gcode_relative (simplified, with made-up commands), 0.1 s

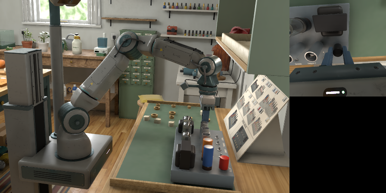R 597 -18 88, 1 0 -100, -7 100 0, 25. Base. Camera 545 -1118 496, -16 95 -28, 98 17 4

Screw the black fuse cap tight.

G91 G1 X0.0 Y0.0 Z0.0 A-0.2 B0.0 C-2.5 S22.2
